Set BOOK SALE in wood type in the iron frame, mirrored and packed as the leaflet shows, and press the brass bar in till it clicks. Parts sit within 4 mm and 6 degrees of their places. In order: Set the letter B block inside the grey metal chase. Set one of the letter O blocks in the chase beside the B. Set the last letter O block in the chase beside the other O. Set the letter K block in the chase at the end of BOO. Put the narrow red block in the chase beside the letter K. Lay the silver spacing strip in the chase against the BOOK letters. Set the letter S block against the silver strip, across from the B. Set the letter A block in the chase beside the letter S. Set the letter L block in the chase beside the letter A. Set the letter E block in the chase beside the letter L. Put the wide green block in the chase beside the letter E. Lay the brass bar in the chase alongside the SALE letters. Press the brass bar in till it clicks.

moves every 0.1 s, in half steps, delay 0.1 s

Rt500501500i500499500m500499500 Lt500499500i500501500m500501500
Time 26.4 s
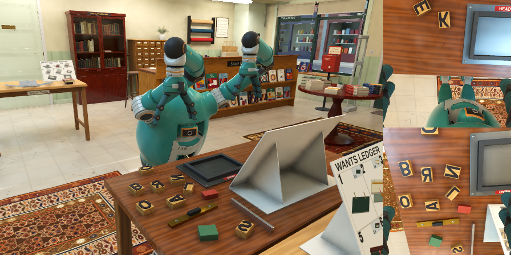C518 R483564490501600500583499556126t500425646i512574647m488574647e500531558 L559557561500600501417501444126t500575645i512426647m488426647e591525622

R498496490494498506500t500509500i500491500m500491500 L500500504500506500500t500491500i500509500m500509500
R495488474486494514500t500512500i500488500m500488500 L502500510498516500500t500488500i500512500m500512500
R492476450473488529500t500511500i500489500m500489500 L505502518496528498500t500489500i500511500m500511500
R489462422458482547500t500508499i500490499m500490499 L507502526496540496500t500492500i500511500m500511500
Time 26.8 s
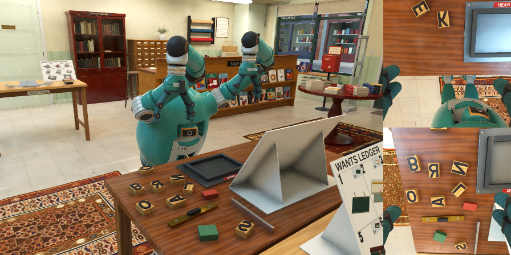C518 R483563488496600495581506558115t500433646i512566647m488566647e501532557 L559557562500600500414500449116t500567646i512434647m488434647e591525623

R489452402452476560500t500507500i500489500m500489500 L507502530496548496500t500493500i500511500m500511500
R492444394452472570500t500506500i500489500m500489500 L507502530496550496500t500494500i500511500m500511500
R494438392453472580500t500506500i500488500m500488500e527560483 L507502532496552494500t500494500i500511500m500511500e517508529
R499434396455474587500t500507500i500490500m500490500e527570479 L507502532496550494500t500494500i500510500m500510500
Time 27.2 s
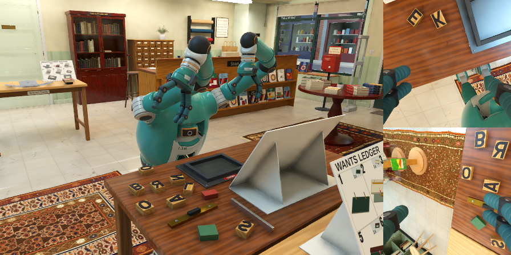C518 R479550464456578456553562558091t500443646i512551647m488551647e506541554 L560558569503600496401502484091t500557646i512449647m488449647e596528627

R503432400461476591500t500508500i500496500m500496500e521578469 L507502532496550494500t500493500i500504500m500504500
R509432404465480595500t500508500i500497500m500497500 L507502530498550492500t500492500i500504500m500504500
R513434410469482595500t500499500i500499500m500499500 L507502530498550492500t500497500i500501500m500501500
R517436417473486599500t500505500i500491499m500491499 L507502530498550492500t500495500i500508499m500508499
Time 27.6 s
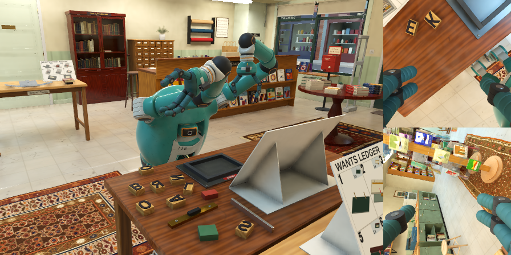C518 R480534443430522432490591540075t500452646i512544647m488544647e509556547 L562558576506599492403508522076t500549646i512456647m488456647e599530634

R520436427475490599500t500502500i500499500m500499500 L507502532498550492500t500499500i500501500m500501500
R524440433479494601500t500505500 L507502532498550492500t500496500
R526444443483498601500 L507502530498550490500t500493499i500504500m500504500
R530450451485502602500 L507502530498548490500t500497500i500499500m500499500e509508528
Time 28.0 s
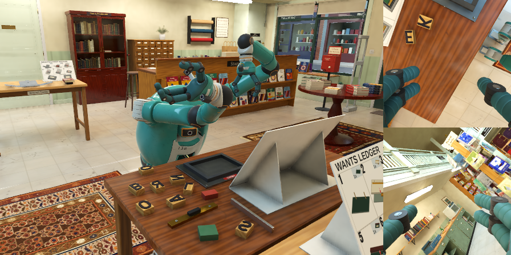C518 R485518427441460429428565524070t500454646i512542647m488542647e506575535 L563559583508599487418514556071t500546646i512458647m488458647e603533639

R533456459487508602500 L505502532500548490500
R535462467489512600500 L505502532500550488500t500502500
R535470475489518598500 L507502532500550488500
R535476481487522596500 L509502532500548488500
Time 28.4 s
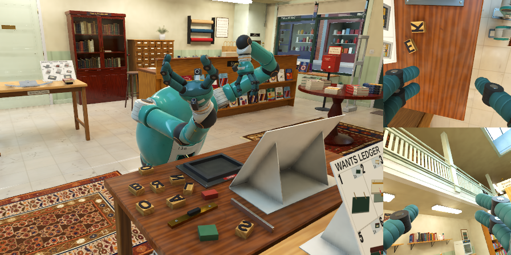C518 R494507420480424438404503527070t500455646i512543647m488543647e492589520 L565559589511598483446520582069t500544646i512458647m488458647e605536644

R534486487483526593500 L507502532500548488500
R532496495479530593500 L507502532500550486500e505510530
R532510501475532591500 L507502530502550486500e505510528
R532524505471532589500 L507500532502548486500e505510528
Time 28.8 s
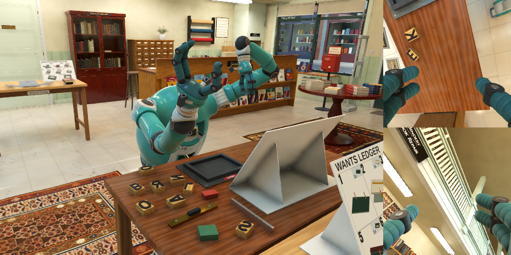C518 R504505418523417449430449550070t500455646i512543647m488543647e470594508 L566560596514597479481524595070t500544646i512458647m488458647e607539651

R530536511467530589500 L507502532503548484500e505512528
R525546517461526589500 L507502530503548484500e505512528
R519554523459518589500 L505502526502540486500
R515562527459514591500 L503502518500528490500
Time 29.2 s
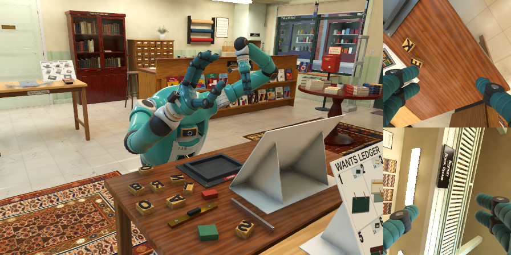C518 R512513421558430458477437574070t500455646i512543647m488543647e447592503 L567560602516596476515522596070t500544646i512458647m488458647e608541657

R509572532459508591500e408448505 L504502510500516494500
R499578538459502591500 L502500504
R489584542459498591500
R478590545461494591500
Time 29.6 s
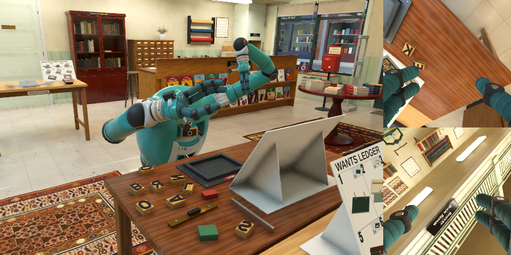C518 R515532428592473470521468592070t500455646i512543647m488543647e427582503 L568560605517595474529520593070t500544646i512458647m488458647e608543659

R468598551465490591500
R456602555469486589500
R444606560473480587500
R436608564475476585500
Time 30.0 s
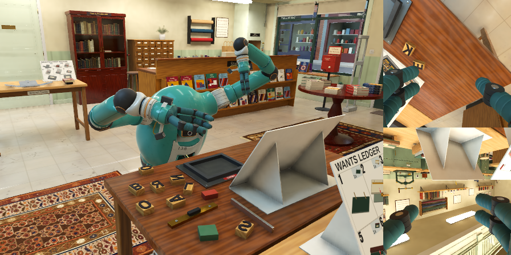C518 R507556439593528477521511597070t500455646i512543647m488543647e413571508 L568560605517595474529520594070t500544646i512458647m488458647e608543659

R426608566477472583500
R420606567481470581500
R412604571485466578500
R408600571492462572500
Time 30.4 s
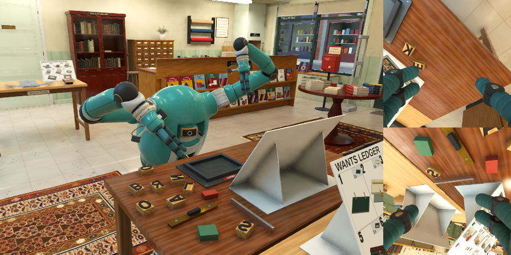C518 R489581453565574483488532594070t500455646i512543647m488543647e404566513 L568560605517595474529520594070t500544646i512458647m488458647e608543659

R406596571496460568500
R406590571500460562500
R412578567504462554500
R420566561508466546500
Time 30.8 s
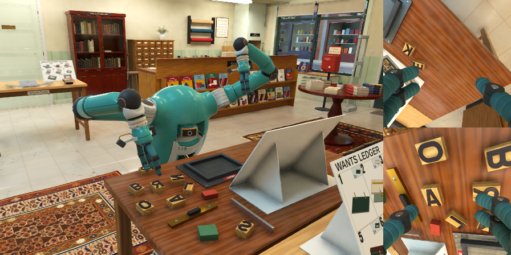C518 R466602467526596492449521583070t500455646i512543647m488543647e396564518 L568560605517595474529520594070t500544646i512458647m488458647e608543659

R432554552511472538500
R447540540509478528500
R467524525505486516500
R488510512
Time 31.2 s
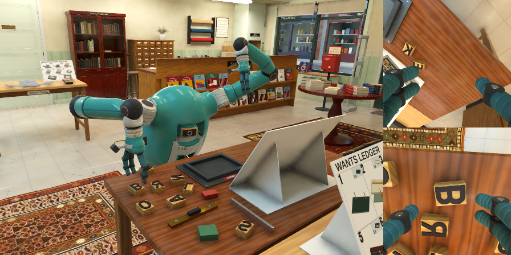C518 R452612477503600499432503573070t500455646i512543647m488543647e391564522 L568560605517595474529520594070t500544646i512458647m488458647e608543659

R498500502502498502500
R502500500
Ri500499500m500499500
R504508498t500504500i500495500m500495500 L502508488502496502500
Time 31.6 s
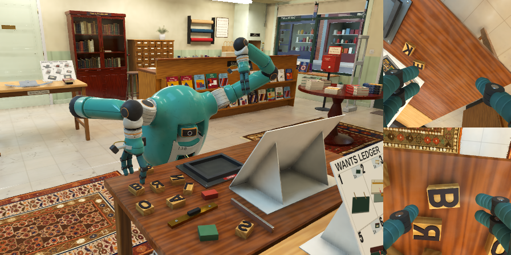C518 R451613478500600500430500571070t500455646i512543647m488543647e391564522 L568560605517595474529520594070t500544646i512458647m488458647e608543659

R506518496500498500500 L505524470502488506500
R506530494500496500500t500504500i500495500m500495500 L508546440504474512500
R504538496500496500500t500505500i500495500m500495500 L511566414503462516500
R502534498t500505500i500495500m500495500 L511576400505456516500e506508440
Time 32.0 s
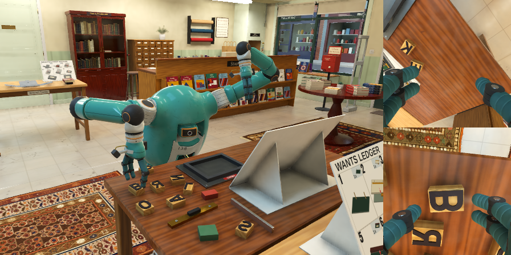C518 R452618477500600500428500570061t500459646i512538647m488538647e391565521 L569567596515597478514520597070t500544646i512458647m488458647e609544655

R500524500t500505500i500495500m500495500 L513578398505454516500
R498514500t500505500i500495500m500495500 L513580398505454516500
Rt500506500i500495500m500495500 L513582396506454514500
Rt500506500i500495500m500495500 L514580394508454512500
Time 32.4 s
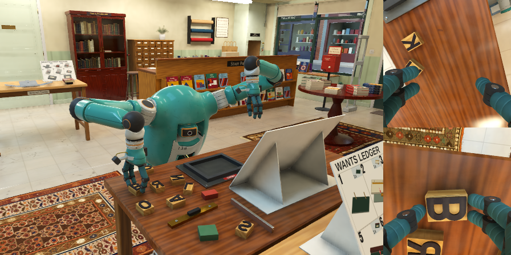C518 R452622477500600500428500569051t500464646i512533647m488533647e391565521 L572582577509599486483515597070t500544646i512458647m488458647e611547640

Rt500501500i500499500m500499500 L514580394508452512500
Rt500507498i500494499m500495499 L513582398508452510500e485528419
Rt500514496i500490497m500490497 L513584400508452510500
Rt500518495i500486497m500486497 L511574422506460508500
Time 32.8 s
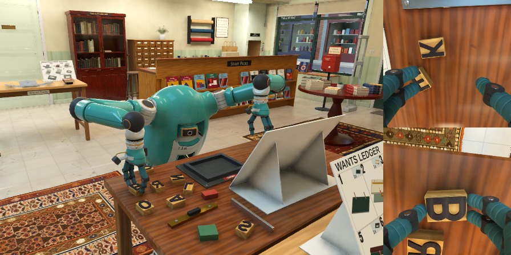C518 R452622477500600500428500569047t500467646i512531647m488531647e391565521 L576602553503600496446505584070t500544646i512458647m488458647e609553622

L508562454504472504500
Rt500517495i500486497m500486497 L505536482502484502500
L500514496
hold
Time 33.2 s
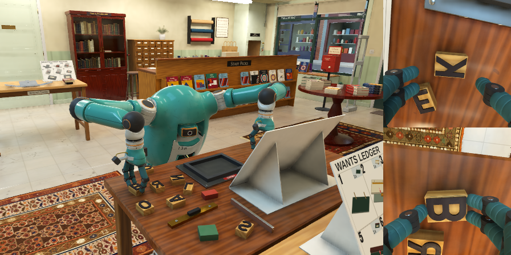C518 R452622477500600500428500569045t500468645i512531647m488530647e391565521 L577613544500600501431499573070t500544646i512458647m488458647e607559612

L500500500
Lt500499500i500501500m500501500
R500484500 L496508500t500495500i500505500m500505500
R502458500 L490520500498506500500
R524440511498502500500 L490532500t500495500i500505500m500505500
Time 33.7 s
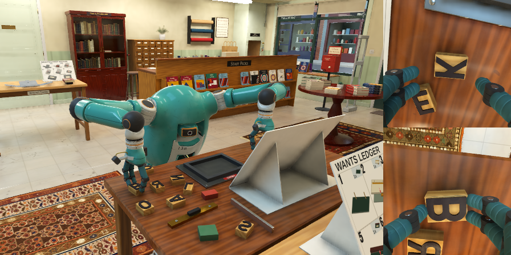C518 R452621477500600500428500569045t500468645i512531647m488530647e391565521 L577614544500600500431500573068t500543646i512459647m488459647e607560612

R557434526498506498500 L492540500500504500500t500495500i500505500m500505500
R589452539496510498500e543496469 L496538500500504500500t500495500i500505500m500505500
R608480550496510498500e557504460 L500526500t500495500i500505500m500505500
R620496556496510498500e570512454 L500514500500500500500t500495500i500505500m500505500
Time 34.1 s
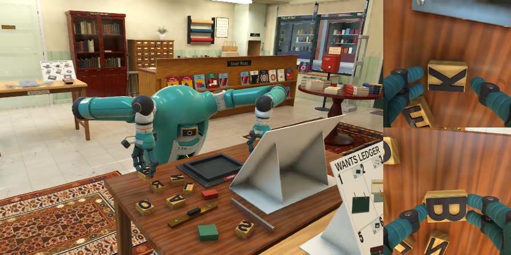C518 R462609482501600498431502572045t500468645i512531647m488530647e397564518 L575621544500600499434500575055t500537646i512465647m488465647e607563611

R622502556498510498500 Lt500495500i500505500m500505500
R622500556498510496500 Lt500495500i500505500m500505500
R624500556496510496500 Lt500496499i500503499m500503499
R622502556496510496500 Lt500490497i500507498m500507498
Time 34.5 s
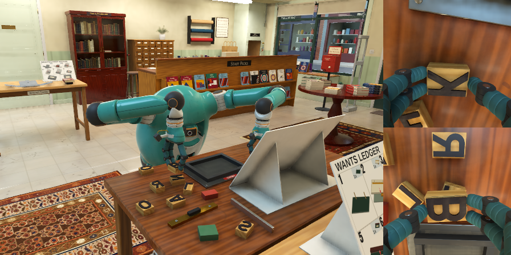C518 R485608493502600495436505577045t500468645i512531647m488530647e414567508 L575623544500600500434500575048t500533646i512468647m488468647e607564611

R622504556496510496500e615504478 Lt500483495i500512497m500512497
R599512545498508498500e592502487 Lt500483495i500513497m500513497
R561526530498506498500 Lt500483496
R528526515 Li500514497m500514497
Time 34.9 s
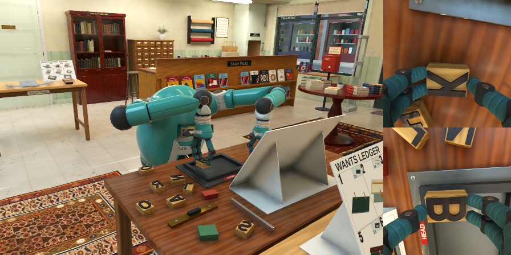C518 R511609506504600492442509581045t500468645i512531647m488530647e437568503 L575623544500600500434500575046t500532645i512469646m488469646e607564611

R510512504
hold
hold
L500498500
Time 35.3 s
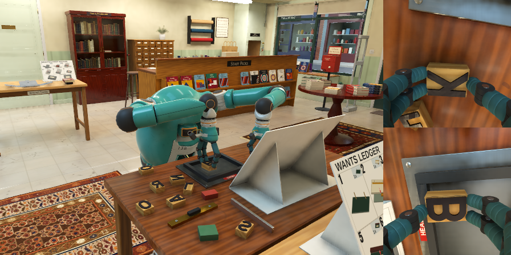C518 R517613509505600491444510582045t500468645i512531647m488530647e441570503 L575623544500600499434500575045t500532645i512469646m488469646e607564611

R496502496500496500500 L500484500
R496504492500492500500 L500466500
R496510494 L498446500e492470502
R498518498 L494434498
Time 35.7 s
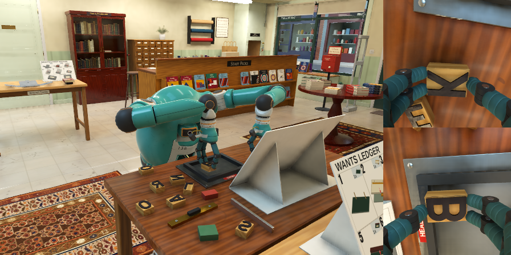C518 R516613508505600492441510580045t500468645i512531647m488530647e440570503 L575618544500600499434500575045t500532645i512469646m488469646e607563611

R498524498 L492440496
R498524498 L490460494
R498520498 L494484498
R498514496
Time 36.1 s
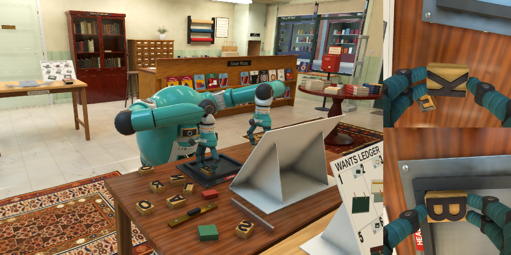C518 R516618507505600492441510580045t500468645i512531647m488530647e439573502 L573608543500600499434500575045t500532645i512469646m488469646e605557610

R498508494
hold
R498502496
hold
R498500498500500500500
hold
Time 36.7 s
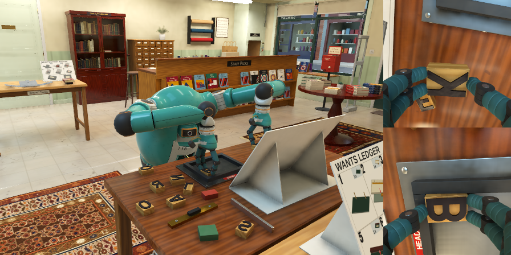C518 R516620507506600492440510580045t500468645i512531647m488531647e439574502 L573607543500600499434500575045t500532645i512469646m488469646e605557610

Rt500512498i500489498m500489498
Rt500504499i500496499m500496499
R500500496t500499500i500501500m500501500
Rt500498500i500502500m500502500
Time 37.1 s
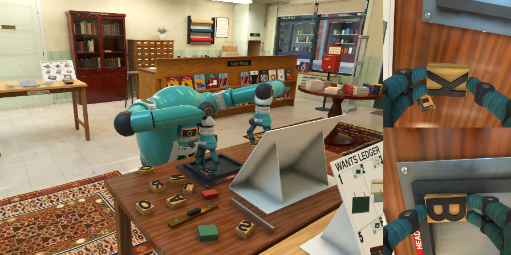C518 R516619507506600492440510580046t500468645i512531647m488531647e439574502 L573607543500600499434500575045t500532645i512469646m488469646e605557610

R502498496t500497500i500503500m500503500
R502494498t500496500i500504500m500504500
R500490498t500490500i500511500m500511500
R500482500i500509500m500509500
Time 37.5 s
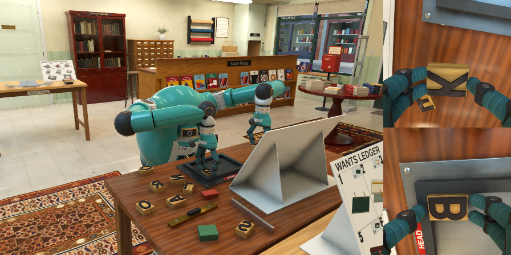C518 R516619506506600492440510580054t500464645i512535647m488535647e439574502 L573607543500600499434500575045t500532645i512469646m488469646e605557610

R500474502
R496464498
R488458488
R463464461502498500500
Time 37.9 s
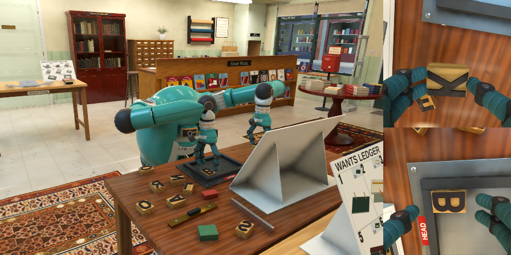C518 R515612505506600492440510580069t500456645i512543647m488543647e439571503 L573607543500600499434500575045t500532645i512469646m488469646e605557610

R438478434502496502500e446486508
R423492417504498502500e436490510
R421498413504498502500
R421500413502496502500
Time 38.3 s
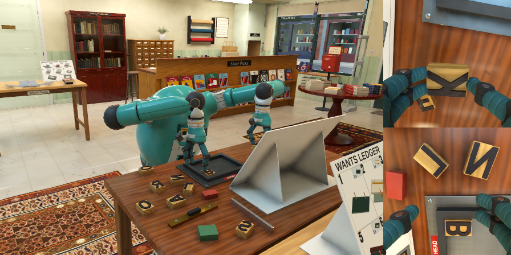C518 R502608491505600494439507579070t500456645i512543647m488543647e429568504 L573607543500600499434501575045t500532645i512469646m488469646e605556610

R421500415502496502500
R421500415502498502500 L500498500
R421500415502498504500
R421500415502498504500
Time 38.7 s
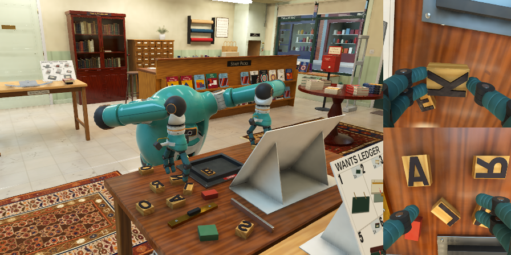C518 R486608472503600497437504578070t500456645i512543647m488543647e420569506 L573607543500600499434500575045t500532645i512469646m488469646e605556610

R421502415502496502500
R421504415502496502500
R427508421502498502500
R450520444500498502500
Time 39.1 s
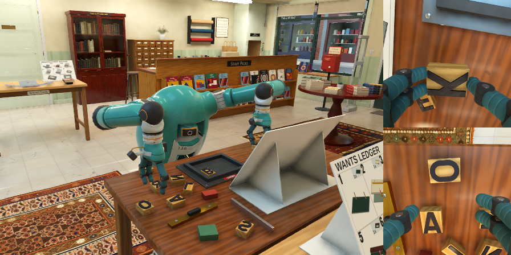C518 R471608455501600499435501576070t500456645i512543647m488543647e418570506 L573607543500600499434501575045t500532645i512469646m488469646e605556610

R473528469500498502500
R490520488
hold
R500502500 L500500500
